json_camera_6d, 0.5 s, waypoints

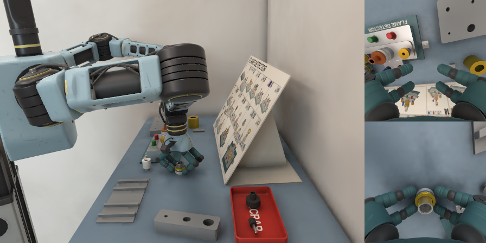R -4 158 894, 8 95 31, -90 -6 43, 28, tips 19 -22 109, 19 22 109, -19 22 109, -19 -22 109. L -15 -32 1115, 11 97 20, 26 -22 94, 39, tips 18 27 112, 19 -28 112, -19 -27 112, -19 27 112. Base. Camera 423, -8 -95 -31
{"right": {"position": [-0.004, 0.158, 0.894], "rotation": [-0.423, 0.315, -0.850, -0.902, -0.062, 0.426], "gripper": 0.028, "thumb": [0.019, -0.022, 0.109], "index": [0.019, 0.022, 0.109], "middle": [-0.019, 0.022, 0.109], "ring": [-0.019, -0.022, 0.109]}, "left": {"position": [-0.015, -0.032, 1.115], "rotation": [-0.958, 0.048, 0.281, 0.265, -0.217, 0.939], "gripper": 0.039, "thumb": [0.018, 0.027, 0.112], "index": [0.019, -0.028, 0.112], "middle": [-0.019, -0.027, 0.112], "ring": [-0.019, 0.027, 0.112]}, "base": [0.000, 0.000, 0.000]}

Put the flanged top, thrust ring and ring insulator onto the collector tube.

{"right": {"position": [-0.004, 0.158, 0.893], "rotation": [-0.423, 0.315, -0.850, -0.903, -0.062, 0.426], "gripper": 0.028, "thumb": [0.019, -0.022, 0.110], "index": [0.019, 0.022, 0.109], "middle": [-0.019, 0.022, 0.109], "ring": [-0.019, -0.022, 0.109]}, "left": {"position": [0.043, -0.050, 1.253], "rotation": [-0.964, -0.010, 0.266, 0.256, -0.315, 0.914], "gripper": 0.039, "thumb": [0.018, 0.028, 0.112], "index": [0.019, -0.028, 0.112], "middle": [-0.019, -0.028, 0.112], "ring": [-0.019, 0.027, 0.112]}, "base": [0.000, 0.000, 0.000]}
